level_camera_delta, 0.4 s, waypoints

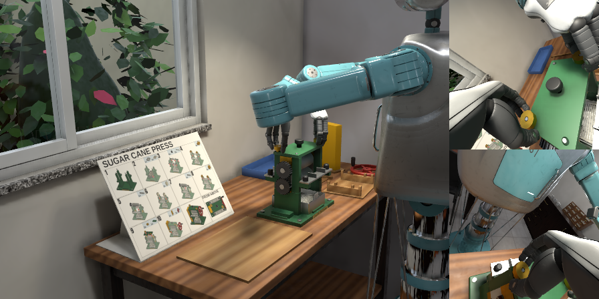R 307 415 1650, 0 100 0, 8 0 -100, 36, tips 15 21 124, 21 72 125, 4 72 125. L 163 415 1566, 1 100 -1, 38 -1 -93, 36, tips 15 -21 124, 21 -73 126, 4 -71 125. Base. Camera 647, -1 26 97, 100 2 0

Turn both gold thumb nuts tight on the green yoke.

R500500500500500500501t500500500i500501500m500500500 L500500502501407501490t500495500i499506500m500504501 B500500500
